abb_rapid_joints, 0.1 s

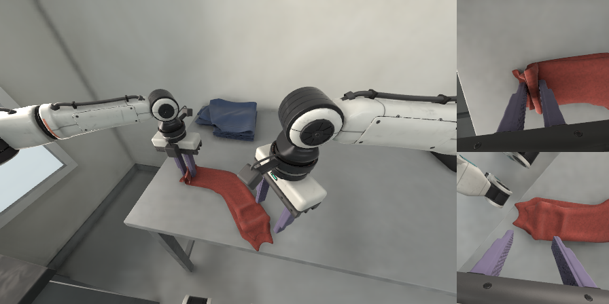R joints 96 29 -86 122 98 -93 -26, 333 -75 82, 0 0 -100, 88 48 0, 69. L joints 91 42 -94 98 90 -83 51, 486 182 16, 3 -5 -100, -8 -100 5, 22. Torso joints 266. Base. Head 6 43. Camera 152 8 440, 73 7 -68, 10 -100 0
T_ROB_R: MoveAbsJ [95.8,29.1,-85.8,121.7,98.0,-93.3,-25.8], vmax, fine, tool0;
T_ROB_R: g_MoveTo 68.5;
T_ROB_L: MoveAbsJ [90.7,41.9,-93.8,97.9,90.2,-83.0,51.4], vmax, fine, tool0;
T_ROB_L: g_MoveTo 22.0;
Set_torso [266.0];
Set_base [0.0,0.0,0.0];
Set_head [5.7,43.0];

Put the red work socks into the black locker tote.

T_ROB_L: MoveAbsJ [90.5,41.3,-93.8,97.4,90.5,-83.2,51.4], vmax, fine, tool0;
T_ROB_L: g_MoveTo 16.0;
Set_head [5.8,42.9];
